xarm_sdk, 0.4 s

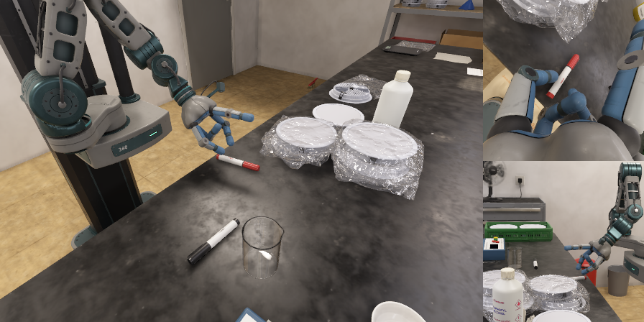R 441 152 53, 70 11 -71, 20 -98 5, 33, tips 0 -26 157, 126 0 136, 0 26 158, 23 0 98. Camera 879 -315 465, -50 63 -59, 78 62 -1
arm.set_servo_cartesian([441.2, 152.1, 52.5, 175.8, -44.8, 14.6])
arm.set_gripper_position(176)
arm.move_thumb(0.0, -26.4, 157.4)
arm.move_index(126.3, 0.0, 135.7)
arm.move_middle(0.0, 25.8, 157.5)
arm.move_ring(23.5, 0.0, 98.1)

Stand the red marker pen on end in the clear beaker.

arm.set_servo_cartesian([442.5, 148.6, 20.6, 175.8, -44.8, 14.2])
arm.set_gripper_position(178)
arm.move_index(126.4, 0.0, 135.7)
arm.move_middle(0.0, 25.9, 157.5)
arm.move_ring(23.3, 0.0, 98.1)
